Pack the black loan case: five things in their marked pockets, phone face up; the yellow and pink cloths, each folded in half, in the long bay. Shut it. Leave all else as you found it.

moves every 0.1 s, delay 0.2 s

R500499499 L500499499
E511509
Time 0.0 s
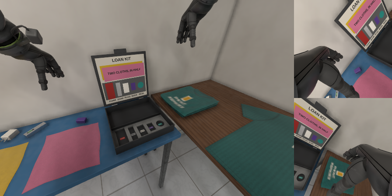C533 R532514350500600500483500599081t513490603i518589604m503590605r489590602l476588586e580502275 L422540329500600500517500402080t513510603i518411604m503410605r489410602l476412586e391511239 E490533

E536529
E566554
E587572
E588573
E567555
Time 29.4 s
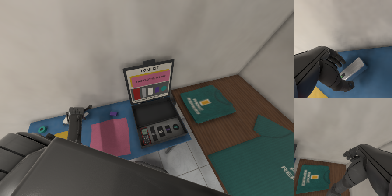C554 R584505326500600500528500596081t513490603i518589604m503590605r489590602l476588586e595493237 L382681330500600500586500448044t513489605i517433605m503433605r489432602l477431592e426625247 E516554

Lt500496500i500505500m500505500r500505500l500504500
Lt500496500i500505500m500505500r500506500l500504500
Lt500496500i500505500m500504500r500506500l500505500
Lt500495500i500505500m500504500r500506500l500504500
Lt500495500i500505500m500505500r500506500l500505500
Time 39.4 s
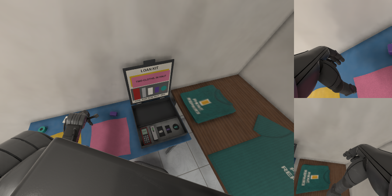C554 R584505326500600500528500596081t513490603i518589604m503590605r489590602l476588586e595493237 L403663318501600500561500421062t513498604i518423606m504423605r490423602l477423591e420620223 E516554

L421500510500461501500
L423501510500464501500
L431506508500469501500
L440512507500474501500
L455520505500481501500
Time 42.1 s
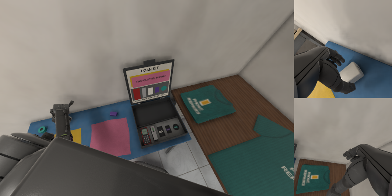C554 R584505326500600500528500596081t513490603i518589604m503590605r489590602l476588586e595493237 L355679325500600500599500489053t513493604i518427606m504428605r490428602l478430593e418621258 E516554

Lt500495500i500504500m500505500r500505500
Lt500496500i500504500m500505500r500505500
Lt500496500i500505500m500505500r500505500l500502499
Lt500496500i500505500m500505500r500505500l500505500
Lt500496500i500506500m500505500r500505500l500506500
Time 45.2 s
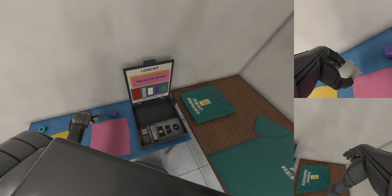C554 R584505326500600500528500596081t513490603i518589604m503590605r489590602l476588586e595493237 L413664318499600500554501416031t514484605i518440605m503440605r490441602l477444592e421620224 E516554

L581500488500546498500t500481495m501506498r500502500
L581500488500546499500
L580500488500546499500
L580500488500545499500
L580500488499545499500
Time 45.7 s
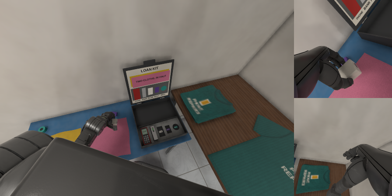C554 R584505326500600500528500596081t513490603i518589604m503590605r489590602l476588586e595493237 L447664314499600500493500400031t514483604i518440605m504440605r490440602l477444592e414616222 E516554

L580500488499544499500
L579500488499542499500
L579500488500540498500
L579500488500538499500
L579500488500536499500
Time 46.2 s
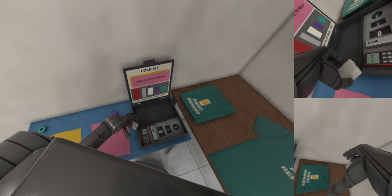C554 R584505326500600500528500596081t513490603i518589604m503590605r489590602l476588586e595493237 L480664310499600500436499423031t514483604i518440605m504440605r490440602l477444592e411618238 E516554

L578500489500534499500
L571504490500530499500
L559510492500524499500
L545516493500518499500
L531521495500512499500
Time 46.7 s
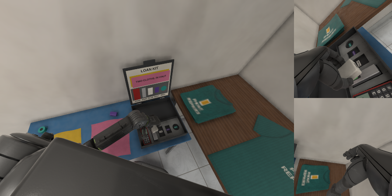C554 R584505326500600500528500596081t513490603i518589604m503590605r489590602l476588586e594493237 L511665306499600500408499461031t514483604i518440606m504440605r490440602l477444592e424624257 E516554

L519524497500508499500
L510525498
L505520499
L502512499
L500505499500500500500
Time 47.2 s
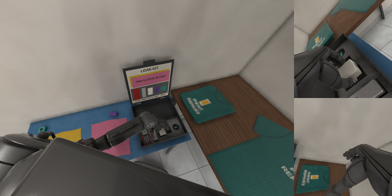C554 R584505326500600500528500596081t513490603i518589604m503590605r489590602l476588586e594493237 L522674304500600500403500475031t514483604i518440606m504440605r490440602l477444592e434625264 E516554

L499501499
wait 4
L499499500
hold
hold
L498501500
L498502501500501500500
L498504501
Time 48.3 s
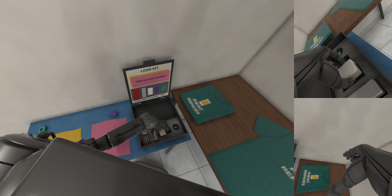C554 R584505326500600500528500596081t513490603i518589604m503590605r489590602l476588586e594493237 L522676304500600500403500475031t514483604i518440606m504440605r490440602l477444592e435625264 E516554

L499505500
L499506499
L500507499
L500507499
L499507499
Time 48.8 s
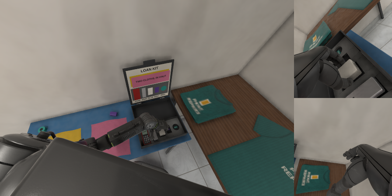C554 R584505326500600500528500596081t513490603i518589604m503590605r489590602l476588586e594493237 L522678305500600500403500476031t514483604i518440606m504440605r490440602l477444592e435625264 E516554

L499505499
L499503499
hold
hold
hold
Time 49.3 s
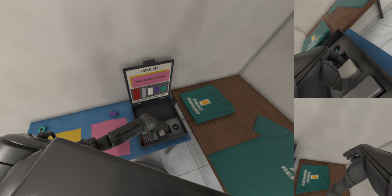C554 R584505326500600500528500596081t513490603i518589604m503590605r489590602l476588586e594493237 L522681305500600500403500476031t514483604i518440606m504440605r490440602l477444592e436625264 E516554

Lt500486497i499508498m500505498
L500499500t500495500i500503500m500502500r500501500
L501499500t500501500i500499500m500499500r500499500l500499500
Lt500501500i500498500r500498500l500498500
L501499500t500501500i500498500m500498500r500497500l500497500
L501497500t500502500i500497500m500497500r500497500l500497500
L500489499t500505500i500494500m500494500r500493500l500493500
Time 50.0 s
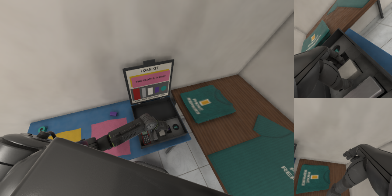C554 R584505326500600500528500596081t513490603i518589604m503590605r489590602l476588586e594493237 L522681305500600500403500476035t514486605i518438606m504439605r490439602l477443592e436625264 E516554

L499478500t499509500i500489500m500489500r500489500l500484500
L493467502500498500500r500490500l501486500
L484460505500495500500
L468463511500488500500
L453470517500482500500
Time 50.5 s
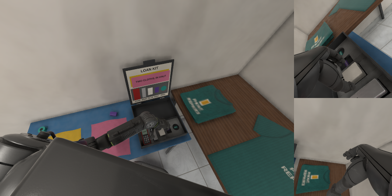C554 R584505326500600500528500596081t513490603i518589604m503590605r489590602l476588586e594493237 L521673305500600500403500475054t513494605i518427606m504428605r490427602l477426592e435625265 E516554

L439481523500476500500e462494480
L431491526500472500500
L426497528500470500500
L425499529501469500500
L424500529501469500500
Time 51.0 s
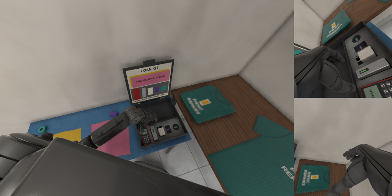C554 R584505326500600500528500596081t513490603i518589604m503590605r489590602l476588586e595493237 L501664314501600500415500448056t513495605i518426606m504427605r490426602l478426592e422623259 E516554

L424500529501468501500
L424500528500468501500
L424500528500468501500
L424500529500469501500
L426501528501470501500
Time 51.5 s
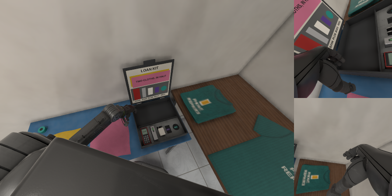C554 R584505326500600500528500596081t513490603i518589604m503590605r489590602l476588586e595493237 L470664326501600500445500416056t513495605i518426606m504427605r490426602l478426592e409618250 E516554

L432507526501473501500
L441513522501476501500
L456522516500482501500
L469527511500488501500
L482528506500493500500
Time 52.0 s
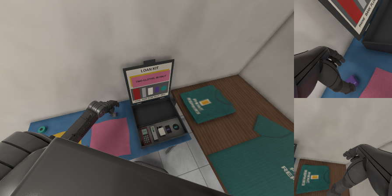C554 R584505326500600500528500596081t513490603i518589604m503590605r489590602l476588586e595493237 L442666337501600500481500402056t513495605i518426606m504427605r490426602l478426592e406616246 E516554

L490526502501496500500
L496518500
hold
hold
hold
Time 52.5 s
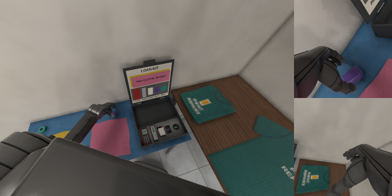C554 R584505326500600500528500596081t513490603i518589604m503590605r489590602l476588586e595493237 L436676339501600500490500401056t513495605i518426606m504427605r490426602l478426592e409618246 E516554

hold
L500505498500498501500t500498500i500501500m500503500r500502500l499503500
L499512497t500496500i500504500m500505500r500504500l499505500
L499516497499498501500r500505500
L500515498t500496500i500504500m500505500r500505500l500505500
L500510498t500496500i500504500m500505500r500505500l500505500
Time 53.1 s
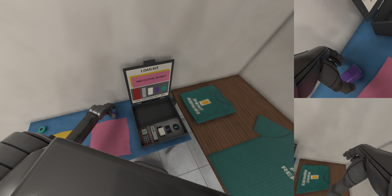C554 R584505326500600500528500596081t513490603i518589604m503590605r489590602l476588586e595493237 L436678339500600500491500400053t513494605i518427606m504429605r490428602l477429592e410618246 E516554

Lt500496500i500504500m500505500r500505500l500505500
Lt500496500i500505500m500505500r500505500l500505500
Lt500496500i500505500m500505500r500505500l500505500
L500500499t500496500i500506500m500505500r500506500l500505500
Lt500495500i500506500m500505500r500506500l500505500
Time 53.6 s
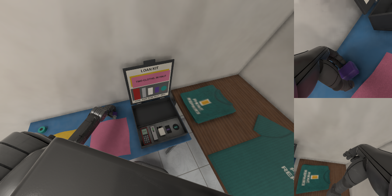C554 R584505326500600500528500596081t513490603i518589604m503590605r489590602l476588586e595493237 L436683338500600500492500400040t513488605i518434606m504437605r490436602l477436592e412619246 E516554

Lt500495500i500506500m500505500r500506500l500505500
Lt500495500i500507500m500505500r500506500l500505500
Lt500499500i500507500m500501500r500506500l500505500
Lt500498499i500503499m500501499r500501499l500504500
Lt500490498i500504499m500502499r500502499
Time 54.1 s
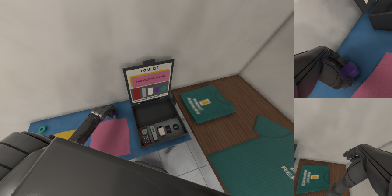C554 R584505326500600500528500596081t513490603i518589604m503590605r489590602l476588586e595493237 L436683338500600500492500400028t513483605i518443606m504443606r490444603l477444592e412619246 E516554

Lt501482496i499506498m500504499r500502499
Lt501478494i499509497m500505498r500502500
Lt501480495r500502499
Li500511497m500506498r500503499l500501500
Lt500481495
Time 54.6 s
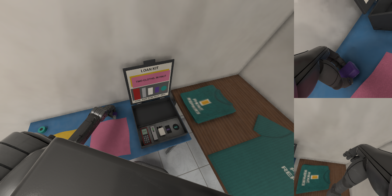C554 R584505326500600500528500596081t513490603i518589604m503590605r489590602l476588586e595493237 L436683338500600500492500400025t514482604i517444606m504444605r489445602l477448592e412619246 E516554

L500493499
L500483499
L503471498
L507460497501502500500
L519456494501506500500
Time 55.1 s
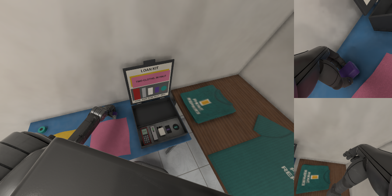C554 R584505326500600500528500596081t513490603i518589604m503590605r489590602l476588586e595493237 L436680338500600500492500400025t514482604i518444606m503444605r489445602l477449592e411619245 E516554

L534460489500512500500
L551470485500518500500
L564482481500523500500
L574492478500526500500
L578497477499528500500
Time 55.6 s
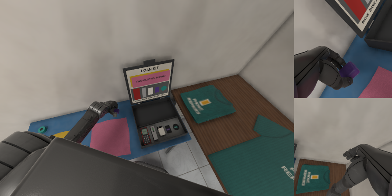C554 R584505326500600500528500596081t513490603i518589604m503590605r489590602l476588586e595493237 L445666336499600500481500402025t514482604i518444606m503444605r489445602l477449592e408617245 E516554

L579499476499529499500
L579499476500530499500t499481495m500506498
L579499476500530499500
L580499476500530499500
L580500476500530499500
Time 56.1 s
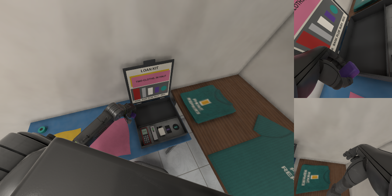C554 R584505326500600500528500596081t513490603i518589604m503590605r489590602l476588586e595493237 L476664327499600500446499416025t514482604i518444606m503444605r489445602l477449592e414620251 E516554

L580500476500529499500
L579500477500529499500e547508527
L578500477500528500500
L571504479500526500500
L560510482500521499500
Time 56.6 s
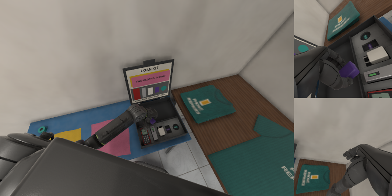C554 R584505326500600500528500596081t513490603i518589604m503590605r489590602l476588586e594493237 L509664317499600501416500445025t513482604i518444606m503444605r489445602l477449592e429624262 E516554

L545517486500516499500e528496521
L530523490500511499500e518495518
L518526494500507499500
L510526497
L504521498
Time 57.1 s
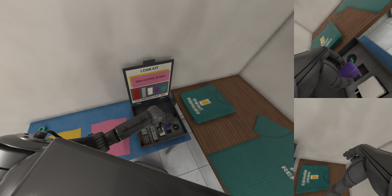C554 R584505326500600500528500596081t513490603i518589604m503590605r489590602l476588586e594493237 L532669311499600501404499471025t513482604i518444606m503444605r489445602l477449592e444624270 E516554

hold
hold
hold
hold
L500500500500501500500t498481495
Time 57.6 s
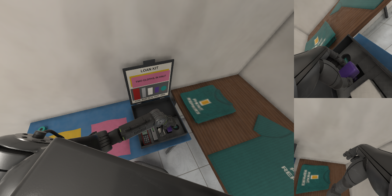C554 R584505326500600500528500596081t513490603i518589604m503590605r489590602l476588586e594493237 L535677310499600500403500474025t513482604i518444606m503444605r489445602l477449592e446624271 E516554

L500501500500502500500
L500503499500503500500
L499504499
L499505499
L499506499
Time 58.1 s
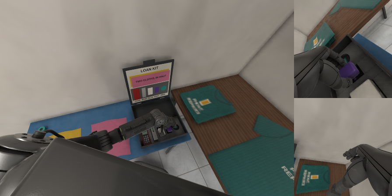C554 R584505326500600500528500596081t513490603i518589604m503590605r489590602l476588586e594493237 L535677310499600500403500476025t512482604i518444606m503444605r489445602l477449592e447624272 E516554

L499506499
L499507499
L499507499
hold
hold
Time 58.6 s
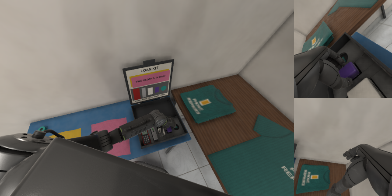C554 R584505326500600500528500596081t513490603i518589604m503590605r489590602l476588586e594493237 L535680310499600500403500477025t512482604i518444606m503444605r489445602l477449592e447624272 E516554

L499500500
Lt500480495m500507498r501503499
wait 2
L500500500t500490498i500505499m500503499r500502500
Lt500499500i500500501m501500500r499500500
Lt500501500i500499500m500499500r500499500l500499500
L500500500t500501500i500498500m500498500r500498500l500498500
L501500500t500501500i500497500m500497500r500497500l500497500
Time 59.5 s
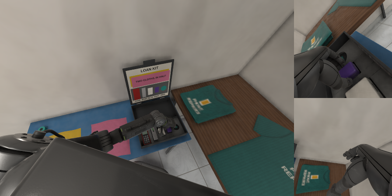C554 R584505326500600500528500596081t513490603i518589604m503590605r489590602l476588586e594493237 L535681310500600500403500477026t512483605i518444606m503444605r489445603l477449592e448624272 E516554

L502497500t500502500i500496500m500497500r500497500l500496500
L501488500t500507500i500488500m500491500r500490500l500488500
L499477499t500513499i500484499m500486500r500487500l498481500
L492466499500498500500t500516499i500482499m500484500r500482499l498478499
L483459499501496501500i500486500m500485500r500486500l500485498
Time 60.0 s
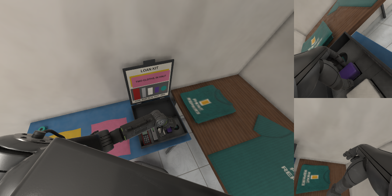C554 R584505326500600500528500596081t513490603i518589604m503590605r489590602l476588586e594493237 L536679310499600500403499477039t512489605i518436606m503437605r489437603l476440592e447624272 E516554

L466462499501492502500t500506500i500492500r500490500l502493498
L449469499501489502500r500495500l502496498
L433482498501485503500l501497499
L424491498502482504500
L420497498502480504500
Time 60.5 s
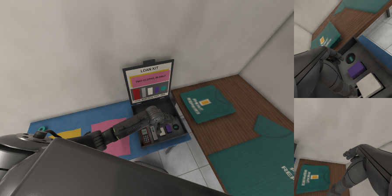C554 R584505326500600500528500596081t513490603i518589604m503590605r489590602l476588586e594493237 L527666310498600502405499470070t512502604i518420605m503420606r489420603l476421590e438624271 E516554

L419499498503480505500
L418499499503479505500
L418500499503479505500
L418500499502478505500
L418500498502478505500
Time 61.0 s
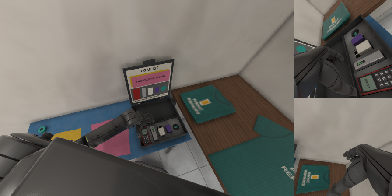C554 R584505326500600500528500596081t513490603i518589604m503590605r489590602l476588586e595493237 L495664310493600503417496445070t512502604i518419605m503420606r489419602l477419589e414619258 E516554

L418500498503477505500
L418500498503477506500
L419500499503477506500e470468465
L419499499503477506500
L418500499503476506500
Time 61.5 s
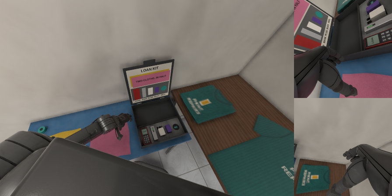C554 R584505326500600500528500596081t513490603i518589604m503590605r489590602l476588586e595493237 L461664310486599503439494421070t512502604i518419605m503420606r489419602l477419589e395606244 E516554

L418500499503476506500
L418500499503476506500
L418500499503476506500
L417500498503476506500
L417500498503476506500
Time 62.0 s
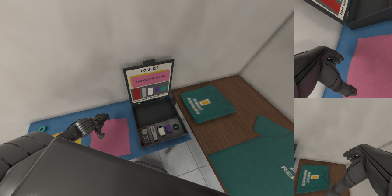C554 R584505326500600500528500596081t513490603i518589604m503590605r489590602l476588586e595493237 L428664310479598501468494405070t512502604i518419605m503420606r489419602l477419589e387594231 E516554

L417499498503476506500
L417499498503476506500e501495488
L417499498503476506500e501497493
L417500498503476506500e500499498
L417500498503477506500
